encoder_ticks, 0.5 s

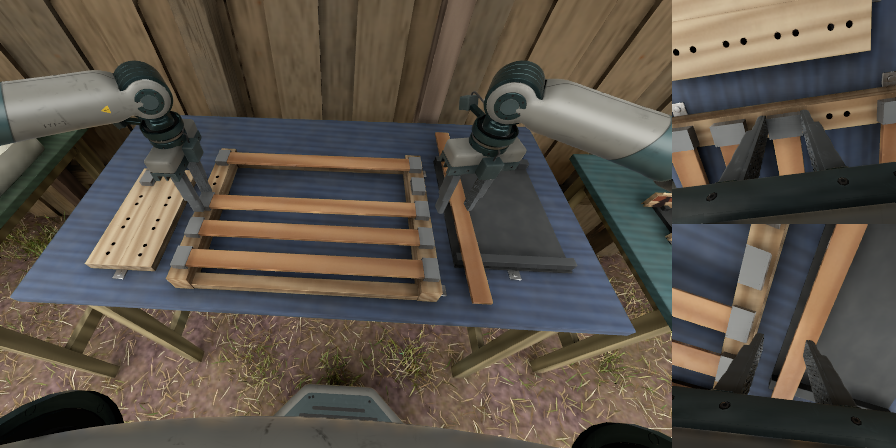R joints 75 46 -76 113 82 -96 55, 554 -234 76, 1 1 -100, 17 -98 -1, 54. L joints 89 57 -97 109 -94 83 -37, 561 337 59, 0 1 -100, 100 0 0, 44. Torso joints 665. Base. Head 3 54. Camera 127 4 576, 59 3 -81, 5 -100 0
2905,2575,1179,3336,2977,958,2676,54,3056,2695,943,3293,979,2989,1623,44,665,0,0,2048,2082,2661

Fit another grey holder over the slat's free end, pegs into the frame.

2895,2619,1191,3336,2980,959,2745,54,3054,2697,944,3295,979,2986,1624,34,665,0,0,2048,2082,2661
